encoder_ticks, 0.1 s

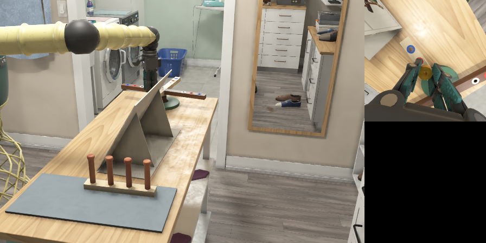R joints 95 9 78 81 97 80 -129, 772 165 133, 0 0 -100, -33 94 0, 27. Torso joints 697. Camera 891 -1576 715, 2 92 -40, 100 -1 1
3129,2151,2931,2966,3157,2954,580,27,697

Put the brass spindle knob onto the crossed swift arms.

3121,2082,2938,2864,3163,2963,504,0,697
